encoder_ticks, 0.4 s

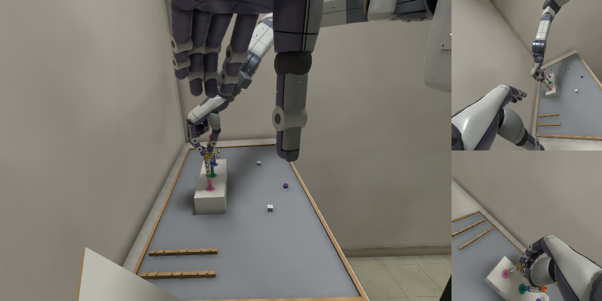R joints 92 49 -114 110 46 -52 73, 561 -187 189, -1 0 -100, 99 15 -1, 1, tips 14 39 124, 24 57 125, 6 54 125, -10 42 56, -22 42 51. L joints 42 49 -24 120 88 -75 -15, 478 150 363, 11 -23 -97, -40 88 -26, 96, tips 15 12 123, 21 -106 124, 4 -106 125, -13 -107 122, -28 -104 102. Torso joints 851. Base. Camera 493 349 408, 3 -92 -39, -100 -1 -7
3094,2610,756,3304,2569,1462,2879,1,14,39,124,24,57,125,6,54,125,-10,42,56,-22,42,51,2529,2609,1775,3409,3051,1195,1875,96,15,12,123,21,-106,124,4,-106,125,-13,-107,122,-28,-104,102,851,0,0,2048

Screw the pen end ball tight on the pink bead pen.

3039,2461,838,3245,2609,1039,3380,0,16,51,119,22,50,122,6,50,123,-11,42,56,-22,42,51,2534,2608,1775,3409,3052,1191,1879,96,15,12,123,21,-106,124,4,-106,125,-13,-107,122,-28,-104,102,849,0,0,2048
